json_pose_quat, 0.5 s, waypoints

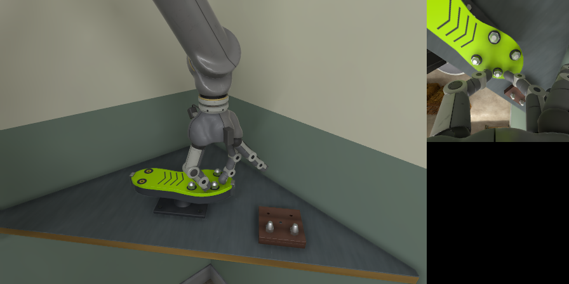R 558 126 105, 0 0 -100, 100 -4 0, 23, tips 0 -24 175, 30 125 157, 0 22 178, -30 121 160. Base. Camera 294 -288 461, 47 75 -47, 84 -54 -1
{"arm": {"position": [0.558, 0.126, 0.105], "rotation": [0.001, 0.721, 0.693, 0.000], "gripper": 0.023, "thumb": [0.000, -0.024, 0.175], "index": [0.030, 0.125, 0.157], "middle": [0.000, 0.022, 0.178], "ring": [-0.030, 0.121, 0.160]}, "base": [0.000, 0.000, 0.000]}

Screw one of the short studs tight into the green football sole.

{"arm": {"rotation": [0.002, 0.283, 0.959, 0.001], "index": [0.030, 0.124, 0.157], "ring": [-0.030, 0.124, 0.157]}}
